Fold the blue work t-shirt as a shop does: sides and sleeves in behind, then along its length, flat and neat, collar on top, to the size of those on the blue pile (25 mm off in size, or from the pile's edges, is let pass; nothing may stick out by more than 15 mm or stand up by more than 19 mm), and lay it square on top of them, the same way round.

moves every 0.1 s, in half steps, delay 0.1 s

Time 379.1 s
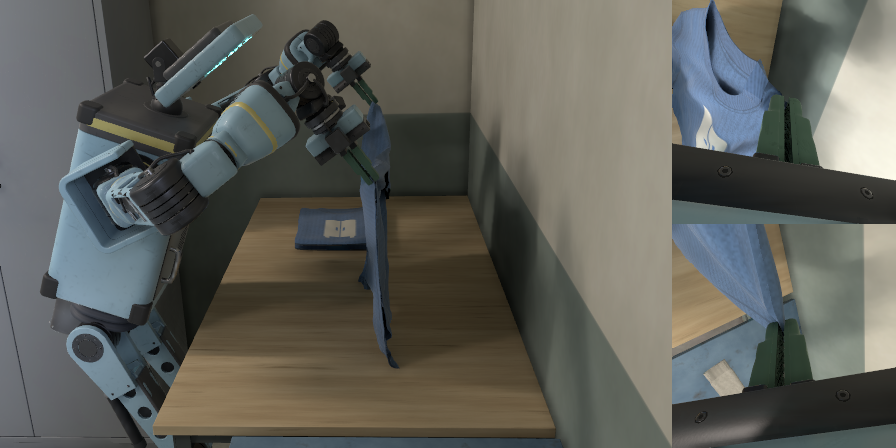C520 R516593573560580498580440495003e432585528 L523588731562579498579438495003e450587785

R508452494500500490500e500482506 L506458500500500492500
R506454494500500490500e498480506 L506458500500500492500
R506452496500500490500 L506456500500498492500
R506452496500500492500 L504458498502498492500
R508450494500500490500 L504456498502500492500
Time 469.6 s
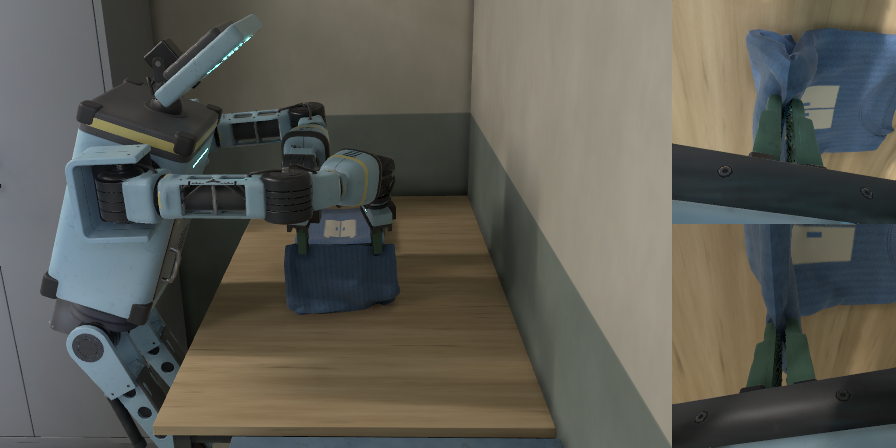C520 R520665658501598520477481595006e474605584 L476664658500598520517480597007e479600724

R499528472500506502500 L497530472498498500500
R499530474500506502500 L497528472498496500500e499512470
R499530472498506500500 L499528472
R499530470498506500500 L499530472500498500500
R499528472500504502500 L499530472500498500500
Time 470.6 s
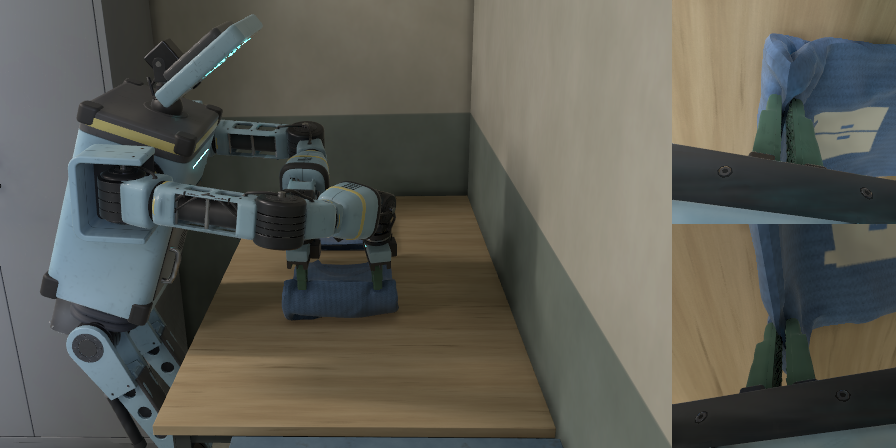C520 R519682642502598519488482597006e471613572 L476680643500598518512482598007e478610709

R499530472498506502500 L499528472498498498500
R499530472498506500500 L497530472498498500500
R499530472500506500500 L497530472498498500500
R499530472500506502500 L499530472500498498500
R499528472500506502500 L499530472500498498500
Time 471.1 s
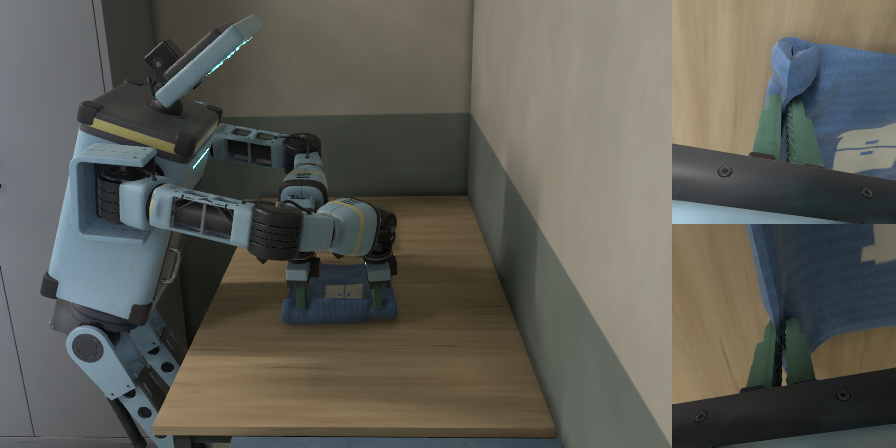C520 R519690635502598518493482598006e468617567 L475688635500598518510482598007e475616701

R499528472498506500500 L499528472500496500500
R499522476500506500500 L499522478
R499518482500506502500 L499518482498498500500e491504480
R500516486500506502500 L499516484498498498500e493504484
R500516486500506500500 L499514484500496498500e491508482
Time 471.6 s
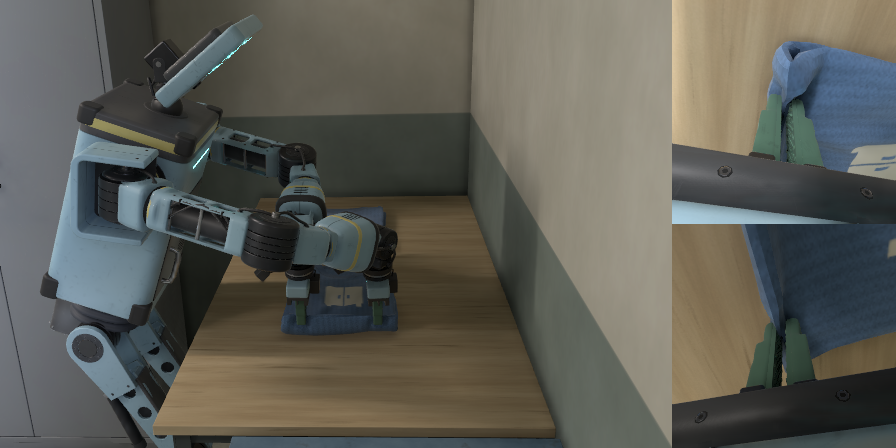C520 R519696628501598518499482598006e466620564 L475695629500598518507482598007e472620694

R499516484500506500500 L498516486500496500500
R499512484500506502500 L500514486
L500510490
R500502498500502500500
hold
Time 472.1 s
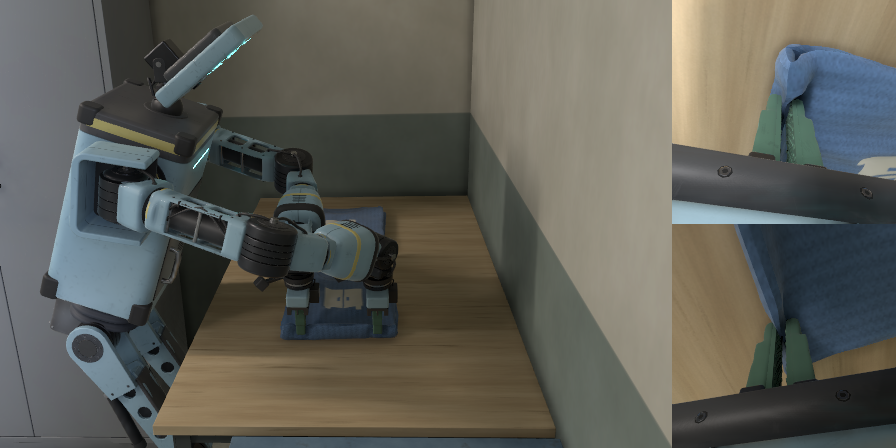C520 R518700624501598518503482598006e465622562 L475698625500598517505483598007e470623690

hold
L500500500500498500500
hold
hold
hold
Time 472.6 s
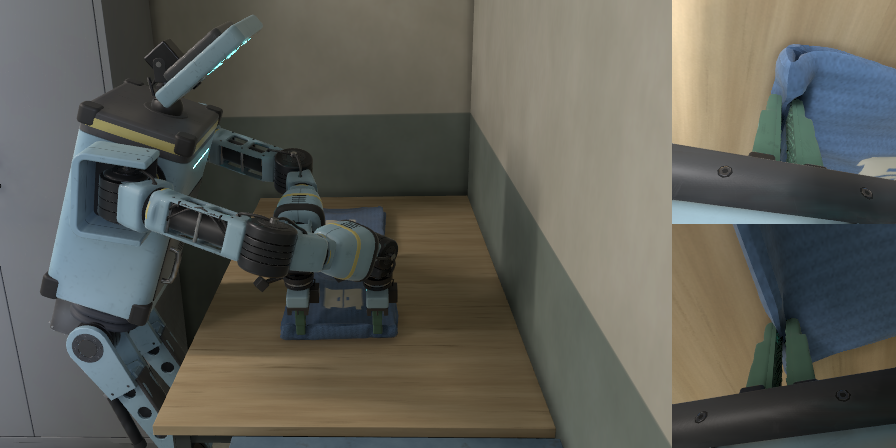C520 R518700625501598518503482598006e465622562 L475698625500598517504483598007e470623689

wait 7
R500504498498500500510 L500502498500500500505
L500504498500500500509
R500506498500502502500 L498506498
R500504498 L500504498e496514500
R500504498 Le494528506
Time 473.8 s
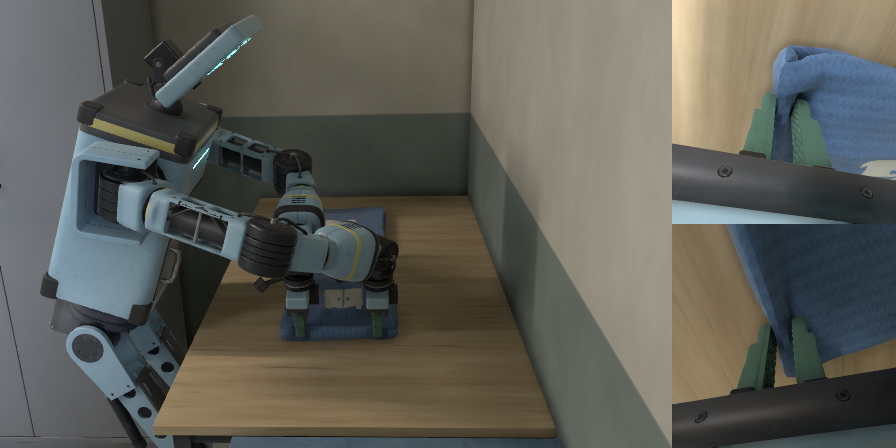C520 R518701624501598517504483598016e465622562 L475699625500598517504483598016e470623689

Le494538510
L500502502500498498500e492542510
R500498500500500500510 L500502502500498498510e490542508
R500498496496500500500 L502502498498500500500e490532506
R500502492492500500500 L500502494494500500500e496518506
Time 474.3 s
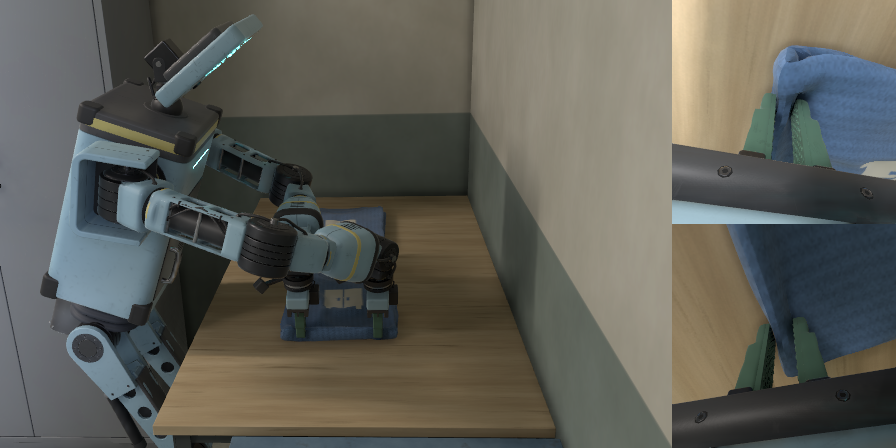C520 R518701624501599517504483598025e465622562 L475699624501599517503483599023e468632691

R502502488492500500500 L500500486492500500500
R499502482492500500500e502488500 L499502480492500500500
R499500476492500500500 L499502478492500500500
R499498474492500500500 L499500476492500500500
R497500476492500500500 L499498476492500500500
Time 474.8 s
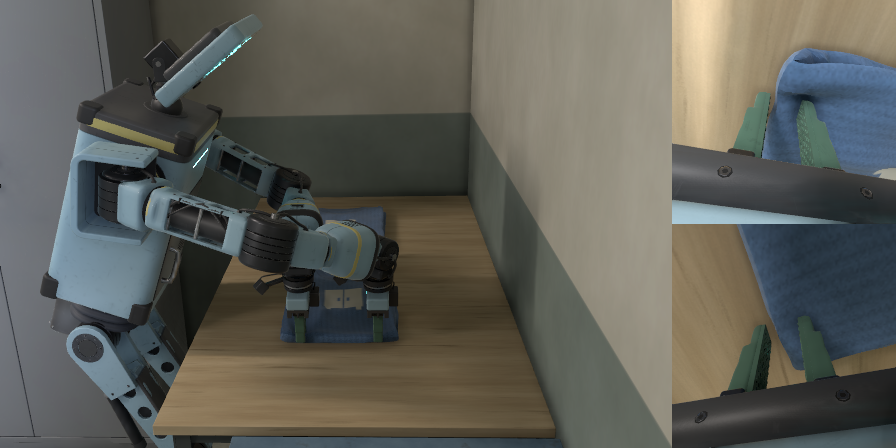C520 R518701619501600510504490599026e466620563 L475700620500599510503490599026e467635691

R499500478492500500503 L499498476492500500503
R499490484494500500500 L499490484494500500500
R500474492494500500503 L500474494494500500500
R500462498 L502462498494500500500
R500460502496500502500 L502460500496500500503
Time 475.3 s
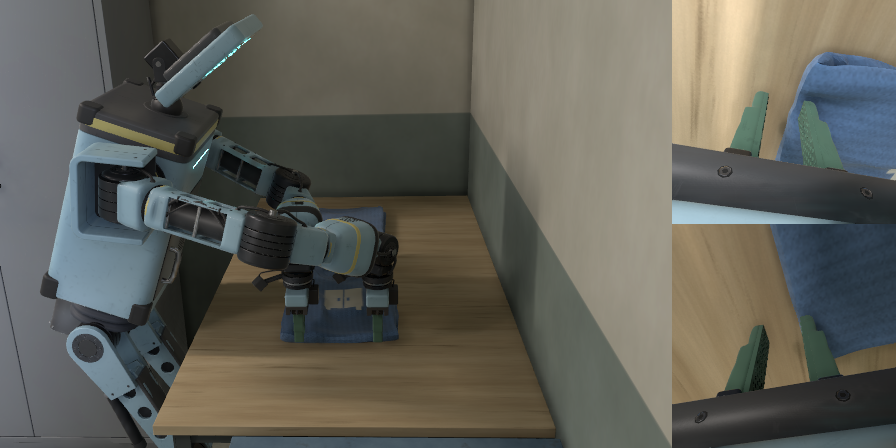C520 R518697615501600503504497600030e465618561 L474696616500600504503496600029e466635690

R500462500494500502500 L500460500496500500500
R500460500494500500504 L500460500494500500500
R494464496 L507466522496504500500
R488470488e493476482 L514472554498508500500e528484557
R483476485 L518476573500512500500
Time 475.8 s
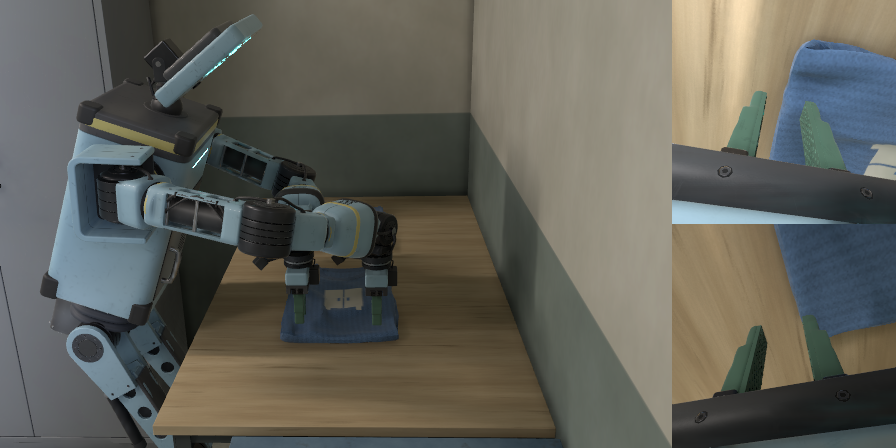C520 R517687614500600500505500600034e466612560 L475686619500600500505500600032e470631695

R481476485500500500504 L521478579500514500504
R479476483 L521480581500514500500
R481476483 L519480579502514500505
R481478483 L518478577502514500500
R481476483500498502504 L521478579500514500500e509482578
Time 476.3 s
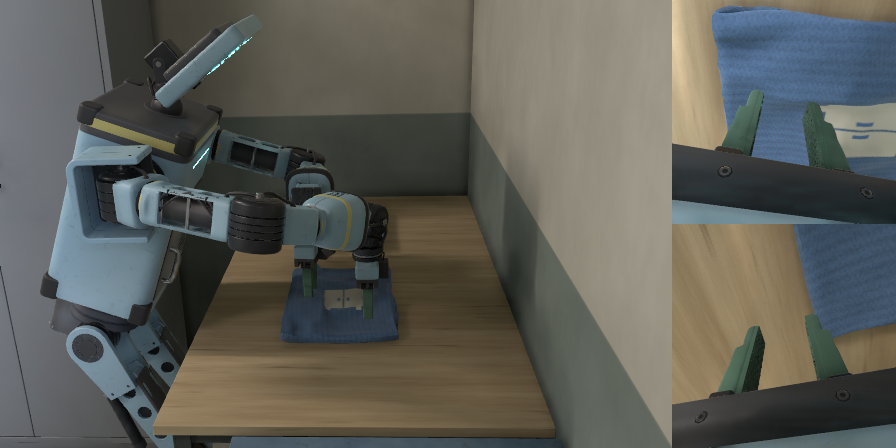C520 R512681610500600500504500600038e462607554 L481680640500600500518500598037e476628716

R481476483 L521480581500514500500e505480580
R481476483500500500500 L521480581500514500500
R484482489500510500500 L522484571502518500500
R486492494500526500500 L528492559502526500500
R488500498500536502500 L532500553500530500500
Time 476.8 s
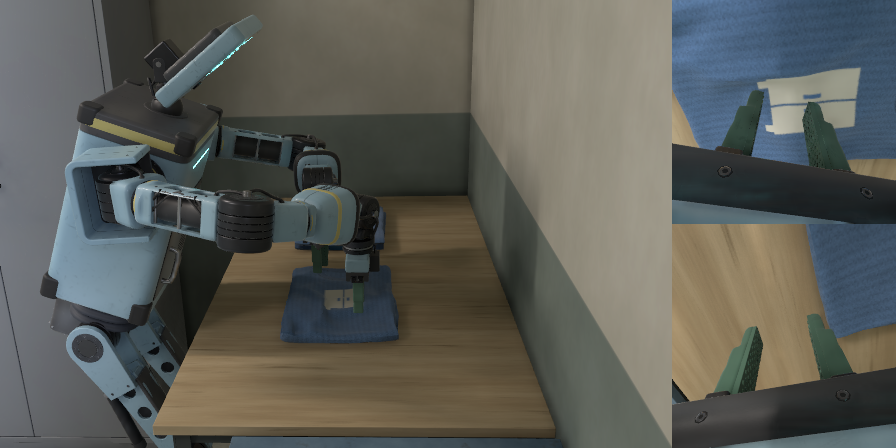C520 R508675606500600500509500600042e458604548 L486675661500600500533500594037e476624737

R488502498500538502500 L534502551500532498500
R488500500498538500500e496494496 L532500551500532498500
R486500500498538500500e496492496 L532500551502532500503
R486500502500538500500e496496494 L532500551502532500500
R488502500500538500500e496500494 L532502551500532500500
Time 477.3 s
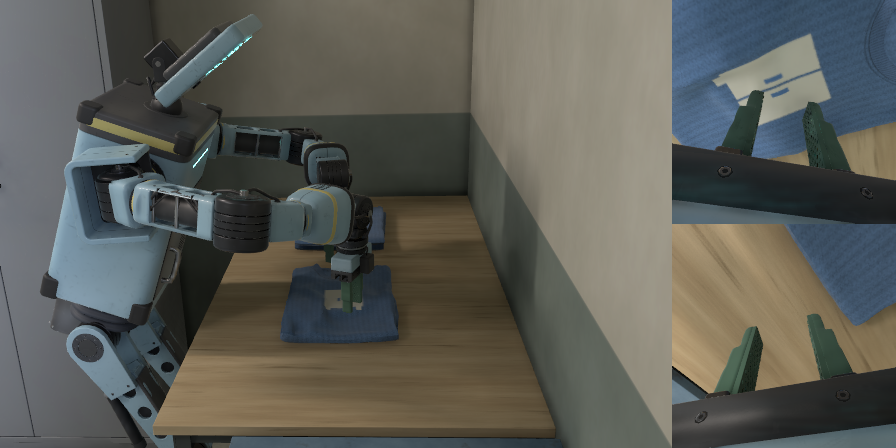C520 R504675606500600500544501590042e457604546 L495675675500600500560500580037e474622749

R488500500500538500500e496498494 L534500551500530498500
R488498500500538500500 L534498553500532498500
R486502500500538502500 L532502551500532498500
R488500500500538500500 L534500551500532498500
R488500500500538500500 L534500551502532500500
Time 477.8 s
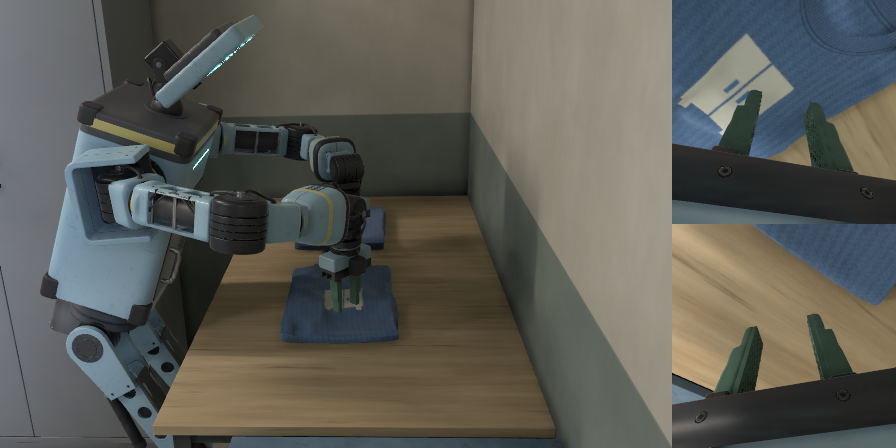C520 R501675606500600500573500568042e456604545 L504675689500600499581500559040e471620758

R488500500500538500500 L532500551502532500500
R486500500500538500500 L532500551500532498500e489488524
R486500500500538500500 L532502553500532498500e489488524
R486500500500538502500 L532500553500532500500
R488502500500536502500 L532502551502532500500
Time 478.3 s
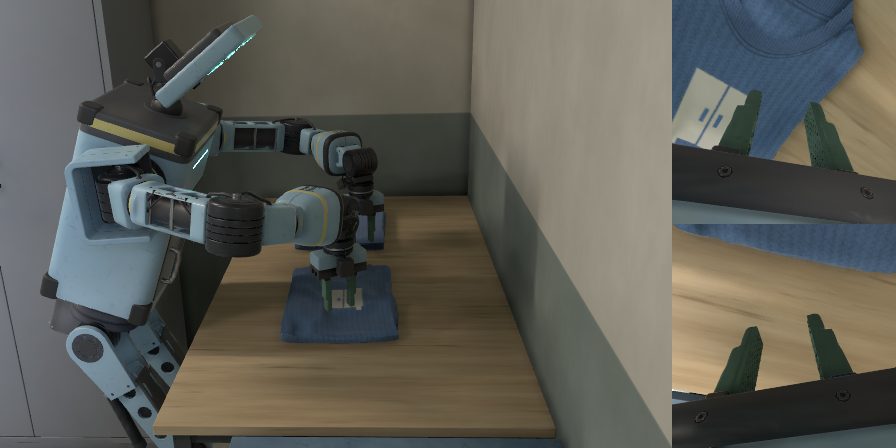C520 R497675606500600500592500538042e454604543 L513675703500600500595500532040e468618765

R488500500500536500500 L534500551502532498500
R488500500498538500500e498494498 L532500551500532498500
R488500500498538500500e498492498 L532500551500530500500
R488500502500538500500 L532500553502532500500
R490500500500528500500 L523500537502524500500
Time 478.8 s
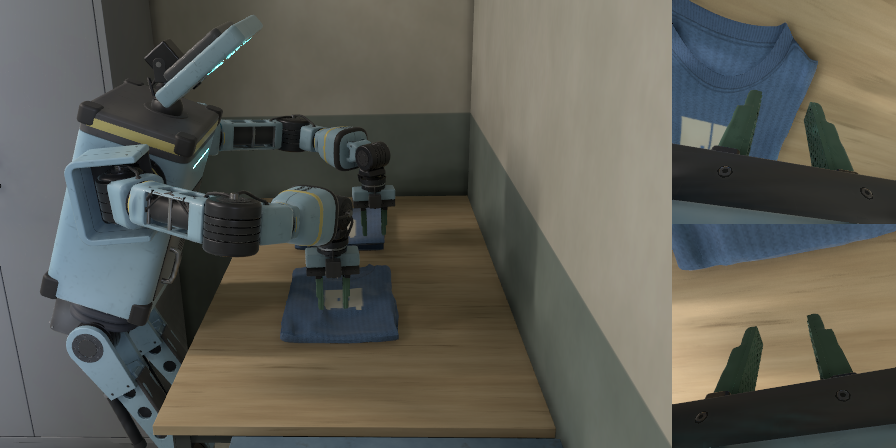C520 R494675606500600500600500504042e453603542 L522675717500600500600500503040e465617769

L511500516
hold
hold
B500501500
B500506500
B500514500
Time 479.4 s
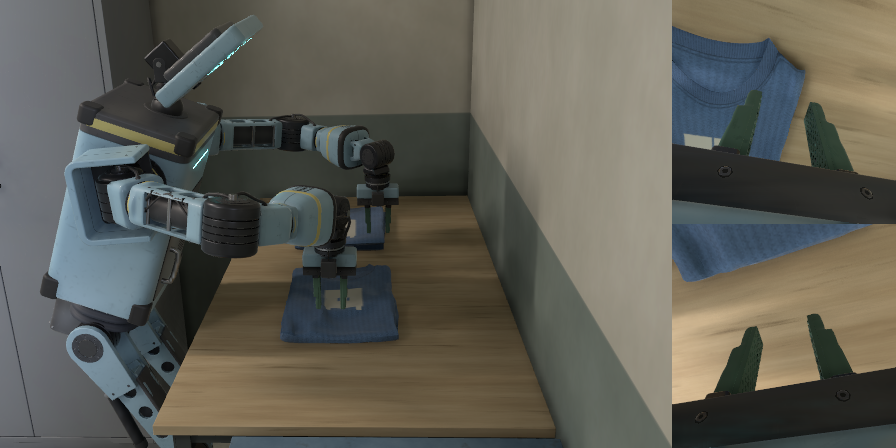C520 R493675606500600500600500495042e453604541 L524675720500600500600500495040e465616770

B500521500
B500525500
B500524500
B500517499
B500508499
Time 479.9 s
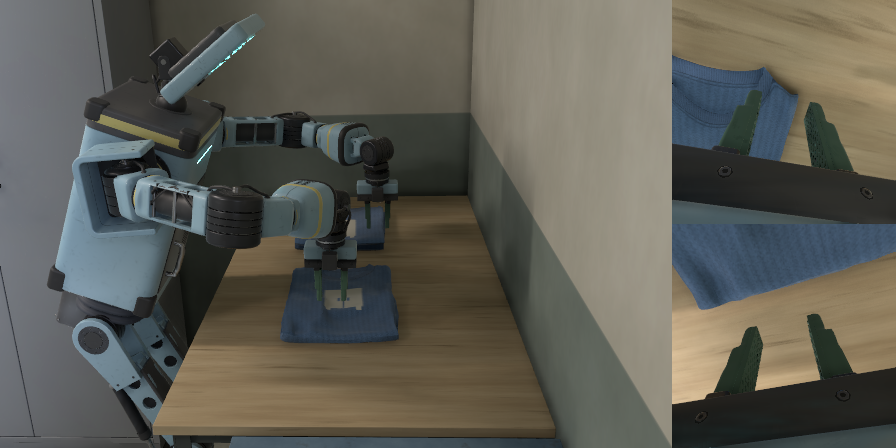C520 R494675617500600500600500495042e453604552 L524675731500600500600500495040e465616781

hold
hold
hold
hold
hold
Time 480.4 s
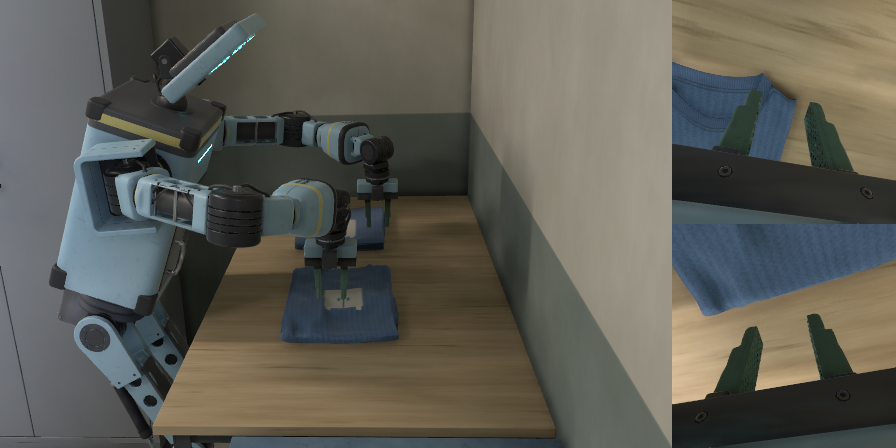C520 R494675618500600500600500495042e453604554 L524675732500600500600500495040e466616782

hold
hold
R491502530 L500504492
R484506561 L500508486
R480508573 L499512484
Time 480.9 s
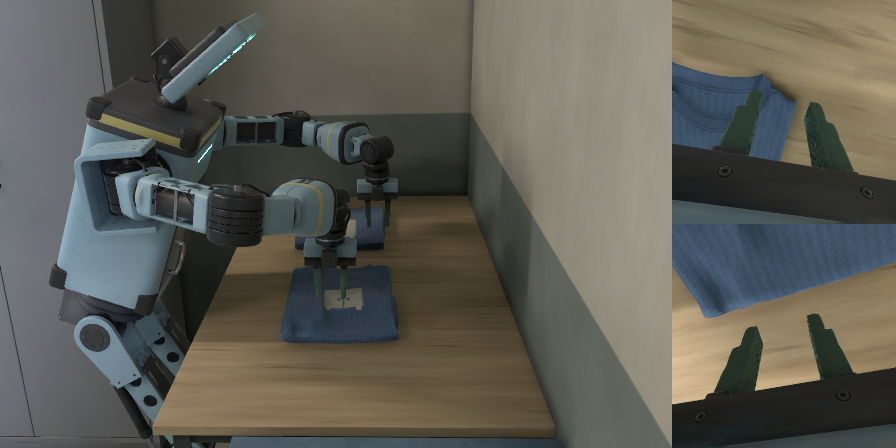C520 R493675621500600500600500495042e454604555 L524675732500600500600500495040e466617782

R480506573 L499512482
R480506571e536500551 L499510482
R480506571 L499510482
R480506571 L499510482
R482506571500500500500 L499510482
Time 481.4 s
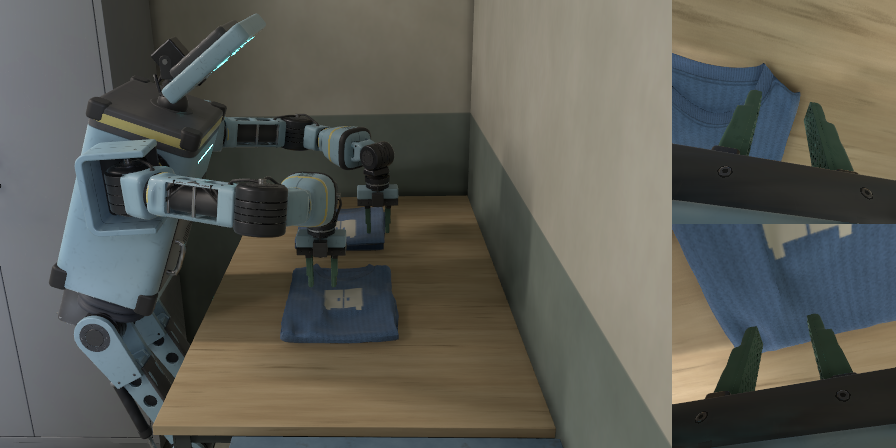C520 R487677641500600500600500495042e464605568 L524678727500600501600500495040e467618779

R482506571 L499510484
R480506573 L499512484
R480506571e524502565 L499510482
R482508571 L497510482
R482506571 L499510484498502500500
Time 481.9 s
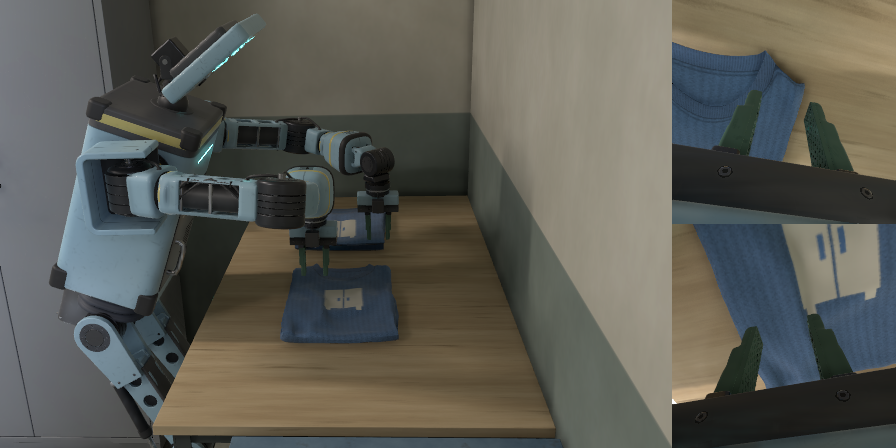C520 R482679660500600500600500495042e471607585 L524681722500600501600500495040e469620776

R480506573 L499512484
R480506571500500498500 L500510486500500500500
R480508571 L500512488
R480506571500500500500 L500514490
R482506571e502504572 L500514490
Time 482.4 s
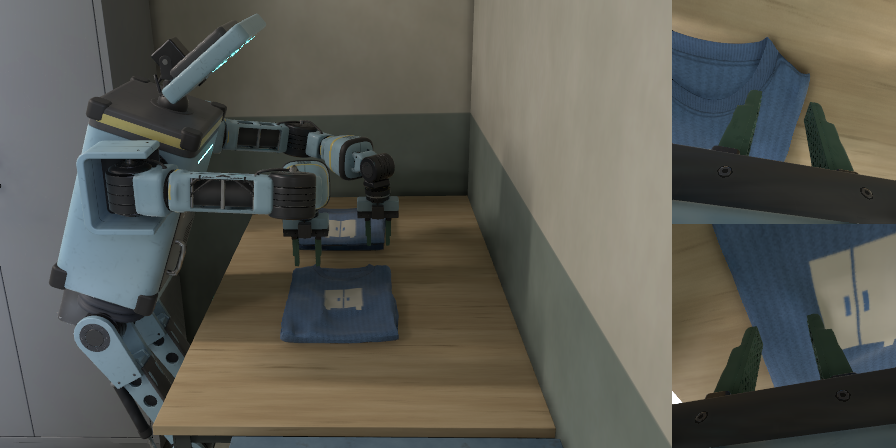C520 R476680680500600500600500494042e475610603 L524684718500600500600500495040e470622774

R482506573e498502572 L500512490
R482508569 L500512490
R490516554 L500514490
R497526540 L500514490
R501528536 L500512490
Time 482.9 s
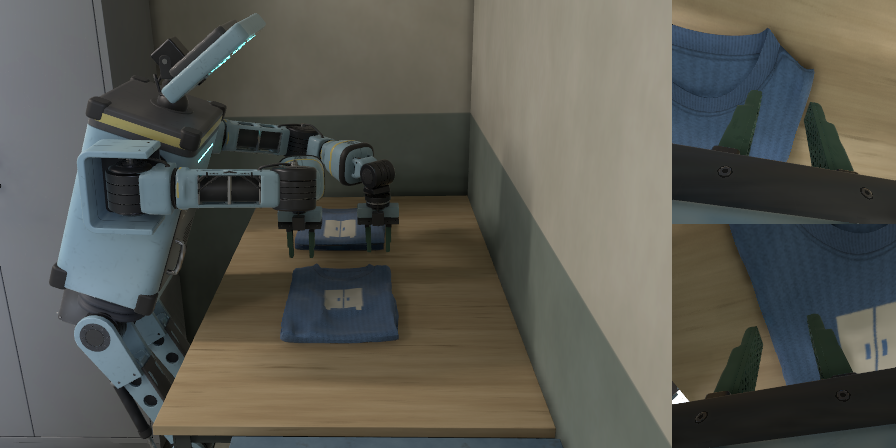C520 R472683698500600500600500495042e475612621 L524688716500600500600500495040e471624771

R503528534 L500512490
R503528534 L500514490
R501530534 L500514490
R501530534 L500514490
R503526532 L500512492
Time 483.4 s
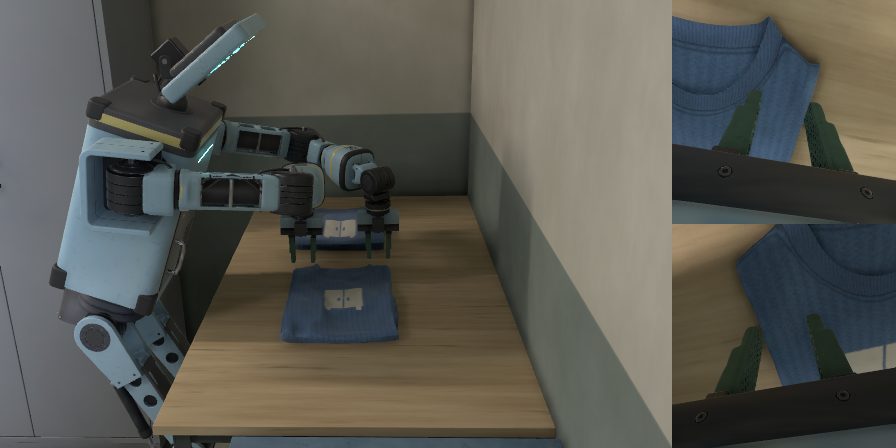C520 R472691707500600500600500494042e472618631 L524691713500600500600500495040e471626769

R501516520 L500506494
hold
hold
hold
R502510500 L500510500
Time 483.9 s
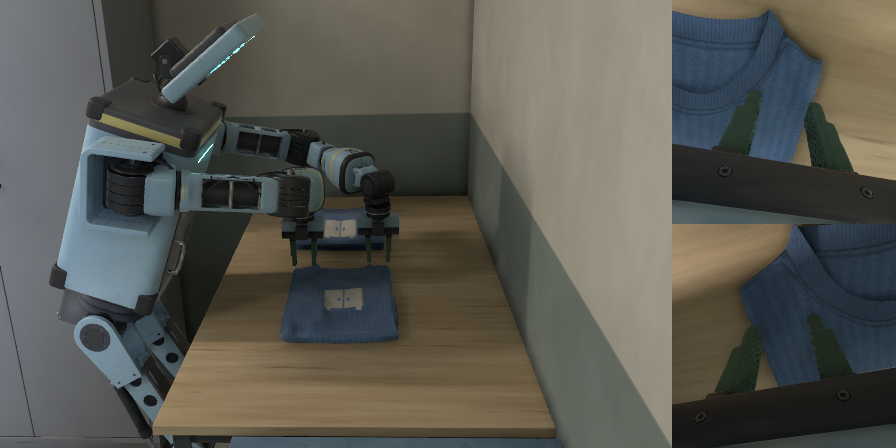C520 R472694712500600500600500494042e470621636 L524693712500600500600500495040e471626768

R502518500 L500520502
R500522500e496504506 L498524502
R500520500500500498500e496502506 L498522500
R500520502 L500522500
R498522500 L500524502
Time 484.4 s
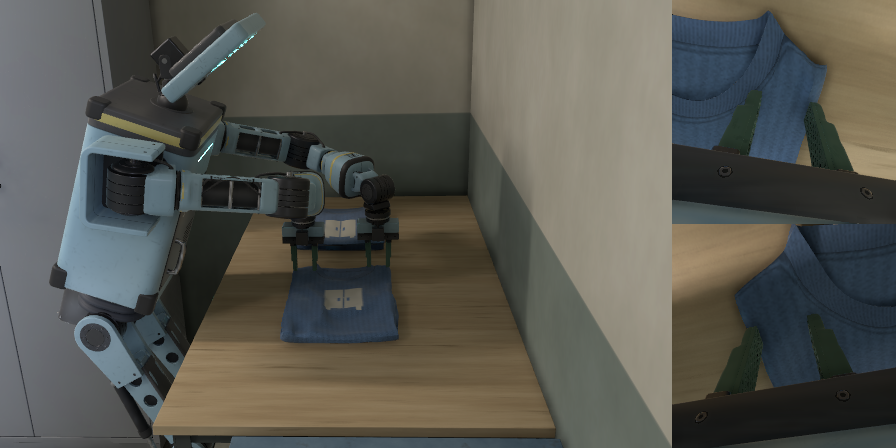C520 R473698712500600500600500495042e470622637 L523697712500600500600500495040e471628767

R500520500 L500522502
R500520500 L498520500
R500512500500500500497 L498512500
R500504500500498500508
hold
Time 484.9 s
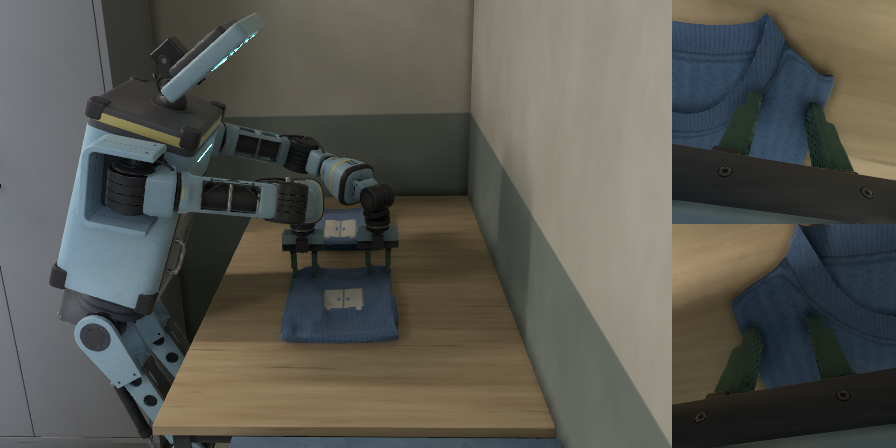C520 R472703712500600500600500494042e469625638 L523702712500600500600500495040e470631766

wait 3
R500502500 L500502500
R500504500 L502504500
R500506500 L500508500
L500508500
L500508502
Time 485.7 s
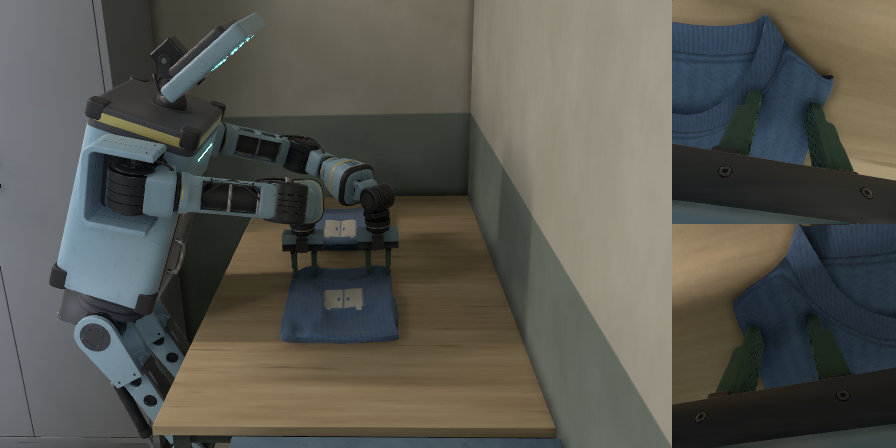C520 R472703712500600500600500495040e469625638 L523703712500600500600500495040e470631766

R500506500
R502506500500500500495 L498508502500500500495
R504506500 L496508502
R508506500500502500495 L494508502500500500491
R508506500 L494508500
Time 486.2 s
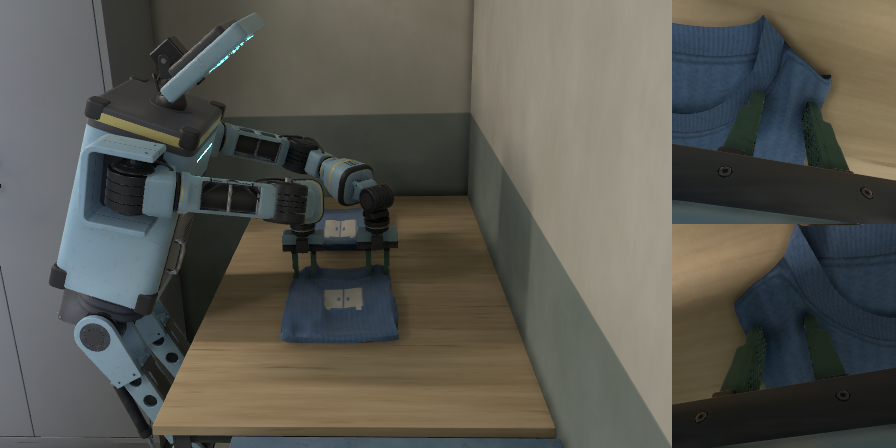C520 R472704712500600500600500495031e469625638 L523703712500600500600500495031e470631766

R508506500500500498494 L494508500500500500494
R510506500 L492510502
R510506500498500500495 L494510502500500500495
R510506500 L494508502
R508506500500500498494 L494508502502500502495
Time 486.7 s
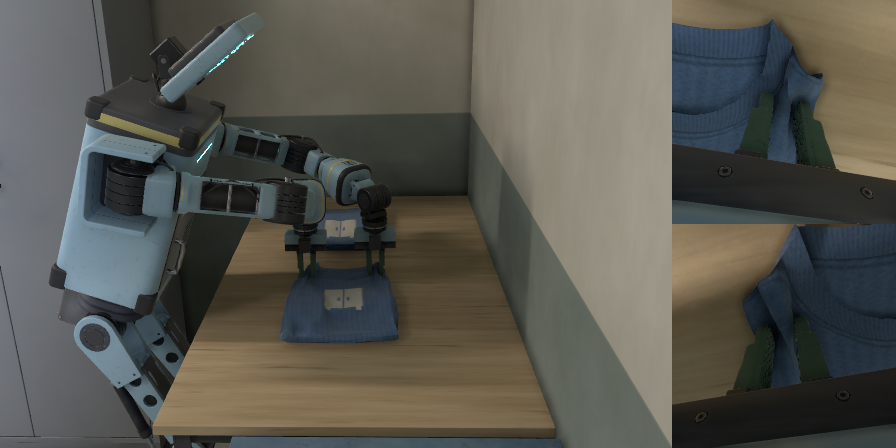C520 R474704712500600500600500495020e468625638 L522703712501600499600499495020e470632767

R508506500 L492508502
R508506498500500500495 L492510500500500500494
R510504500500500500500 L492510502
R508506500500500500495 L494508502500500500496
R506506500
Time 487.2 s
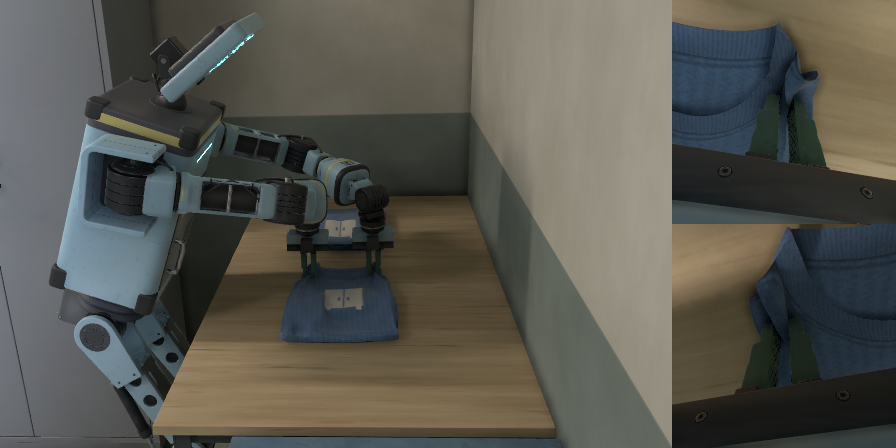C520 R475703712500600500600500495007e468625638 L520703712501600499600499495006e469632769

R504506500500500498497 L496510502502500502497
hold
R504506500
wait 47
R502504500 L498508502
R502498502504500500500 L498500504502500502500
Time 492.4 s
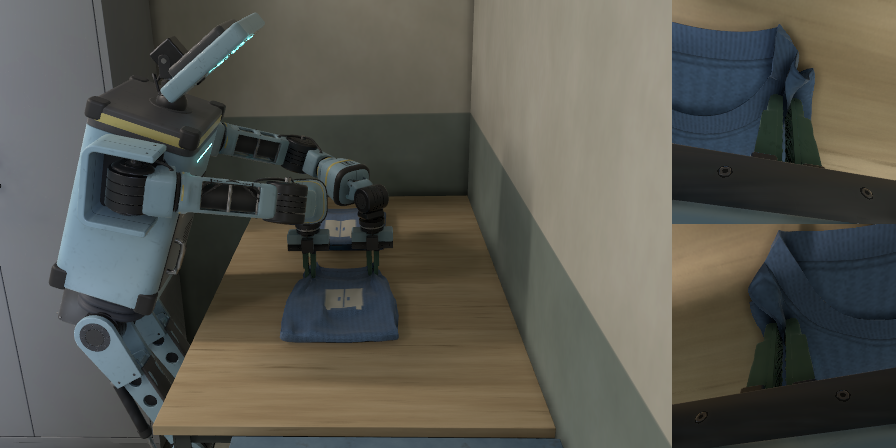C520 R476703712501600500600499495006e468625638 L520703712501600500600499495005e469632769

R502492504506500500500 L498492506506500502500
R502486506506500502500 L498484506508500502500
R500484508508500502500 L500480506508502500500
R499488516510500500500 L500486514510500500500
R501494524512500500500 L501492522512500500500
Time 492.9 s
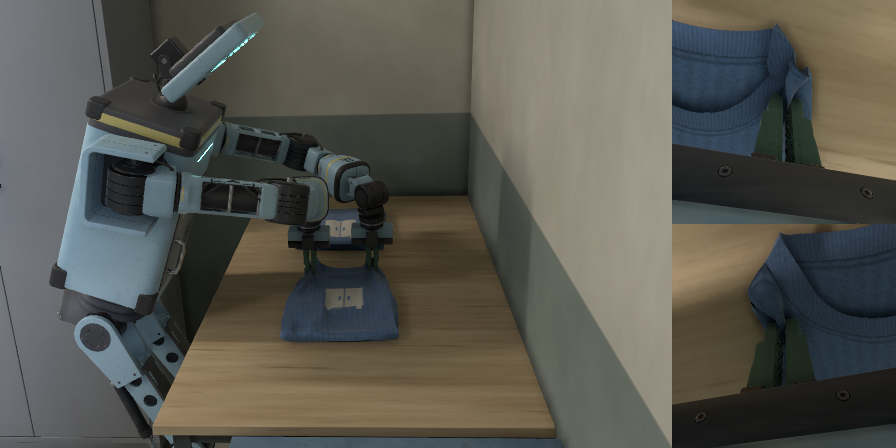C520 R476700713500600506600500495005e469625636 L520699714500600506600500494005e470630768

R501496528512500500500 L501496526512500500500
R501498526512500500500 L501498526512500500500
R499498526514500500500 L501498526512500502500
R501496526514500500500 L501496526514500502500
R501494526514500500500 L501496526514500500500
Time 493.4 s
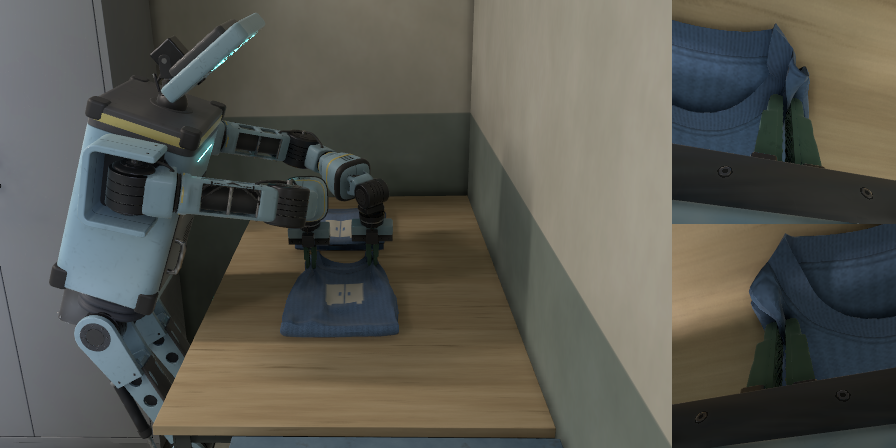C520 R476699721501598517600500495005e469626636 L520698721500599517600501494005e470628769

R501496526514500500500 L501496526514500500500
R501498526512500500500 L499496528512500500500
R501496526512500500500 L501496526512500500500
R499496526514500500500 L501496526512500500500
R501496526514500500500 L501496526514500500500
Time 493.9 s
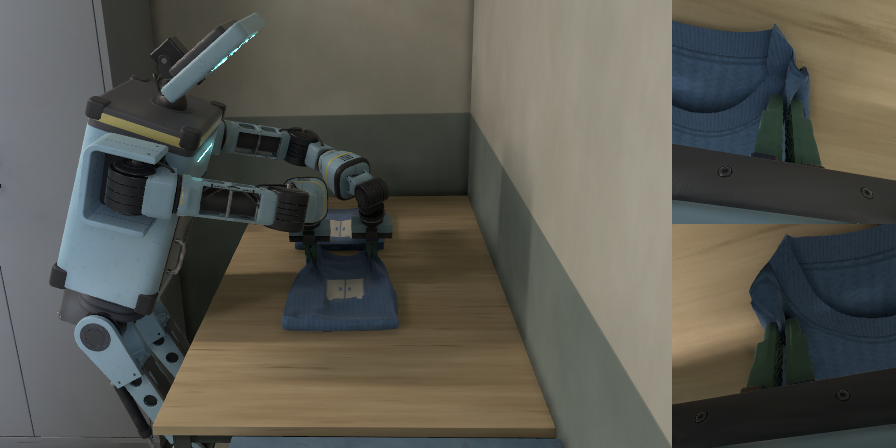C520 R477698728501596529600500495005e468628636 L520697728501596529600501494005e471626769

R501496526512500500500e500502504 L501496526514500500500
R501496528512500500500 L501496526514500500500
R501496526514500500500 L501496526512500502500e504490500
R501492524514500500500 L501492524512500500500e502486500
R500486510508500500500 L500486508
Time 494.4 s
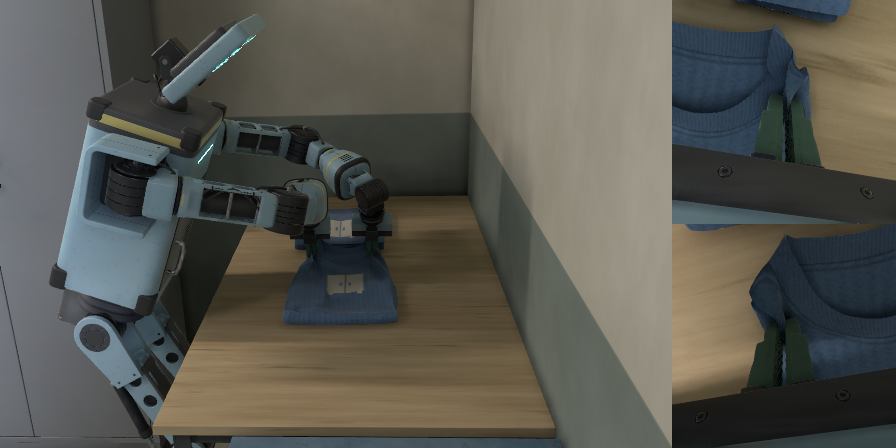C520 R477696735502591540600500495005e468630636 L520695735501592540600501495005e471625769

R500478496504502498500 L498480494506500498500
R500476488504502498500 L498476488504502498500
R500474488504502498500 L500474488504502498500
R500472488 L502472488
R498472486502500498500 L500474486502500498500
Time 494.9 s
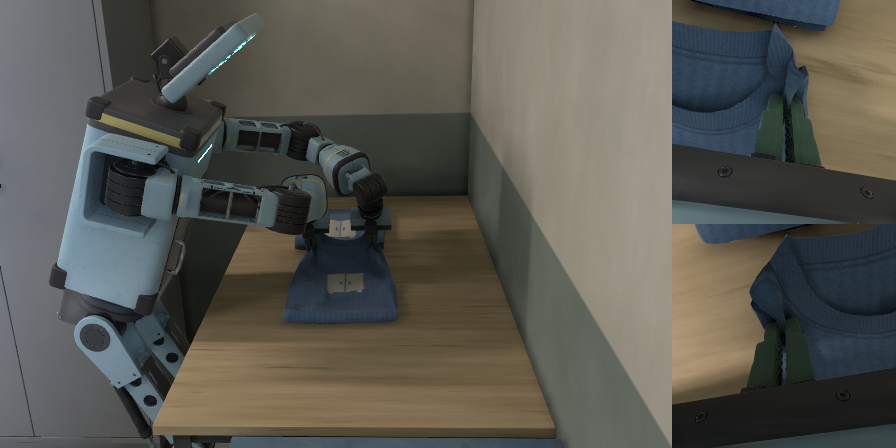C520 R477690733504589545600499494005e470628633 L520689733503589545600499494005e472622769

R499474478500500498500 L499474478500502496500
R499472470498502498500 L499470468
R499470464498502498500 L501468464498500498500
R499470464498500498500 L501470464498500498500
R499470466498500498500e511472470 L499472466498502498500
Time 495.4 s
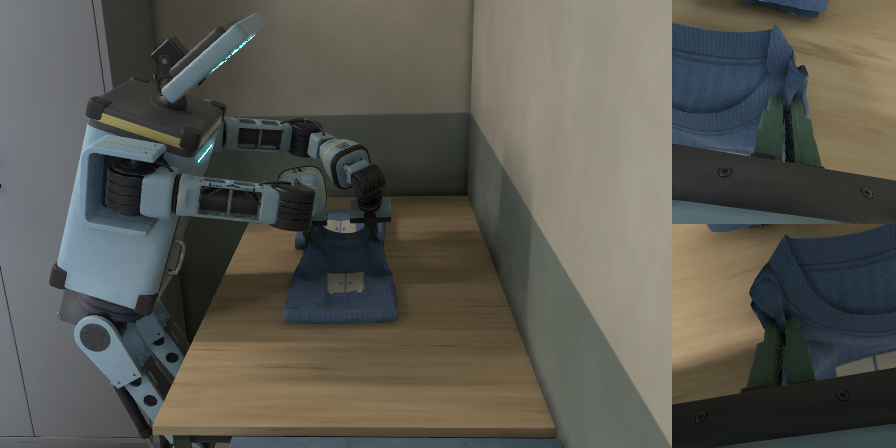C520 R477682726506590544600496493005e472623625 L520681726506590544600497493005e474619766

R499470466498502498500 L499470466498502498500
R499470464498502498500 L501468464498500498500
R499470464498500498500 L501470464498500498500
R499470466498500498500 L499472466498502498500e507482480
R499470466496502498500 L499470464498502498500e507478480
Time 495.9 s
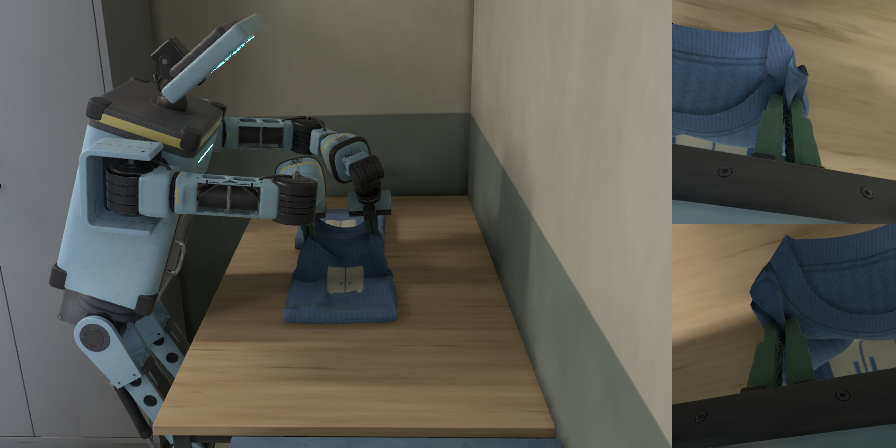C520 R477674716509590543600494492005e475617616 L520673717508590542600495492005e476616760

R497470466 L501468464496500498500e509472476
R499472464498500498500 L499472464498500498500e507468476
R501468464498500498500 L501468464498502498500e507470476
R499470466498502498500 L501470464498502498500e505478478
R499470466498502498500 L499472466498500498500e505474476
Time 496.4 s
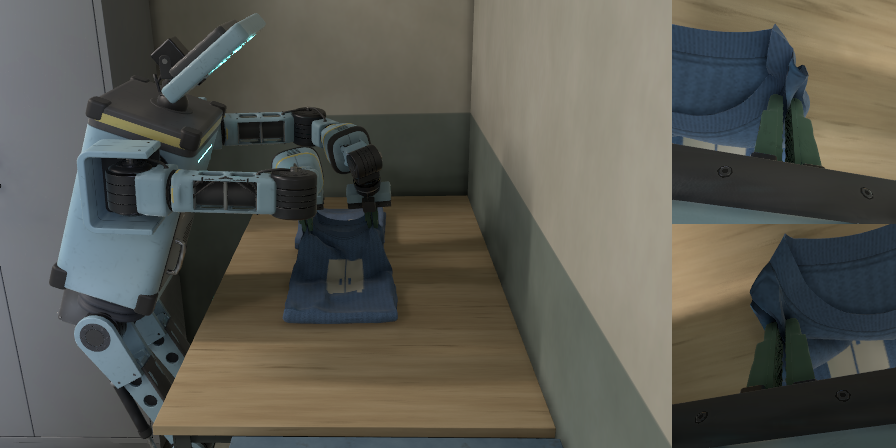C520 R477666707511591540599492491005e475611608 L520665707510591540599493491005e478608754

R499468466496500498500 L499468464498500496500e503464474
R497470464496500498500 L501470464498502498500e503472474
R499470464498502498500 L501470464496502498500e503480476
R499472466498502498500 L499470466e501484476
R499468466 L501468464498502496500e501474470
